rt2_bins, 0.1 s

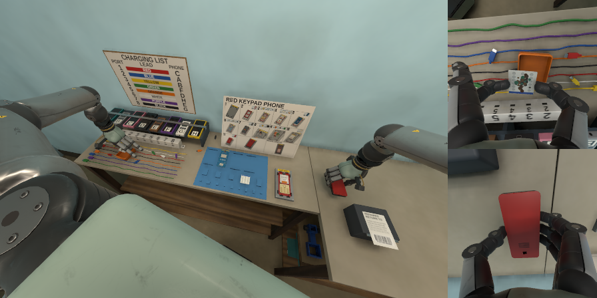R 647 -282 63, 1 0 -100, -24 97 0, 50, tips 0 -34 144, 23 33 146, 0 33 146, -23 34 146. L 350 754 66, 0 0 -100, -10 100 0, 38, tips 0 28 129, 23 -94 137, 0 -27 131, -23 -97 134. Base. Head 27 50. Camera 129 42 688, 57 28 -77, 45 -89 0

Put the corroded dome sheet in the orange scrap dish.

0 128 128 128 128 128 128 184 128 128 128 128 128 128 128 128 128 128 128 128 126 135 121 127 128 130 186 128 128 128 128 128 128 128 128 128 128 128 128 128 128 128 128 128
